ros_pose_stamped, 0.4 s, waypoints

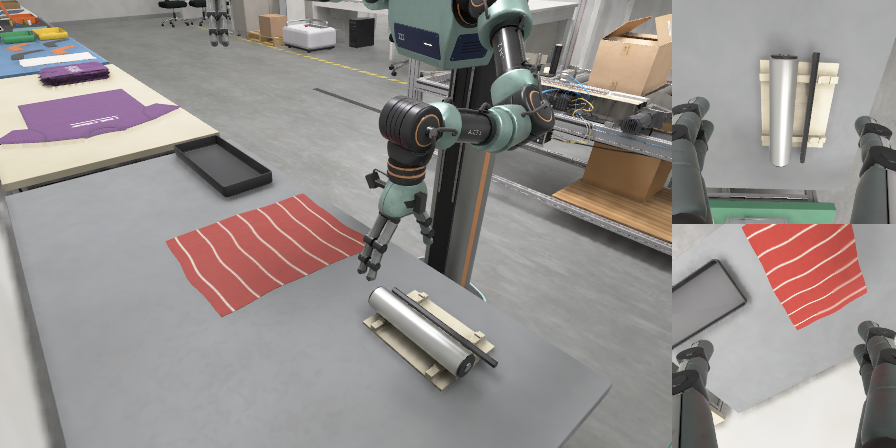R 657 11 460, 6 12 -99, 19 97 13, 126, tips 0 -75 146, 12 74 147, -12 74 147. L 488 566 175, 0 0 -100, -97 -25 0, 126, tips 0 75 145, 12 -74 147, -12 -74 147. Base. Camera 821 1077 620, -32 -78 -54, -92 39 -1
right_pose: {position: {x: 0.6571, y: 0.0114, z: 0.4597}, orientation: {x: 0.097, y: 0.993, z: 0.063, w: 0.026}}
right_gripper: {position: 0.1261}
right_thumb: {thumb_x: 0.0000, thumb_y: -0.0749, thumb_z: 0.1456}
right_index: {index_x: 0.0115, index_y: 0.0736, index_z: 0.1467}
right_middle: {middle_x: -0.0115, middle_y: 0.0736, middle_z: 0.1467}
left_pose: {position: {x: 0.4879, y: 0.5656, z: 0.1754}, orientation: {x: 0.790, y: -0.613, z: 0.000, w: 0.003}}
left_gripper: {position: 0.1261}
left_thumb: {thumb_x: 0.0000, thumb_y: 0.0751, thumb_z: 0.1455}
left_index: {index_x: 0.0115, index_y: -0.0741, index_z: 0.1466}
left_middle: {middle_x: -0.0115, middle_y: -0.0740, middle_z: 0.1466}
base: {forward: 0.0000, left: 0.0000, turn_left: 0.000}

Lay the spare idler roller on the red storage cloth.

right_pose: {position: {x: 0.6726, y: -0.0255, z: 0.3723}, orientation: {x: 0.293, y: 0.945, z: 0.135, w: 0.049}}
left_pose: {position: {x: 0.4883, y: 0.5659, z: 0.1765}, orientation: {x: 0.790, y: -0.613, z: 0.001, w: 0.002}}
left_thumb: {thumb_x: 0.0000, thumb_y: 0.0752, thumb_z: 0.1454}
left_index: {index_x: 0.0115, index_y: -0.0741, index_z: 0.1465}
left_middle: {middle_x: -0.0115, middle_y: -0.0741, middle_z: 0.1465}
base: {forward: 0.0001, left: 0.0000, turn_left: 0.000}
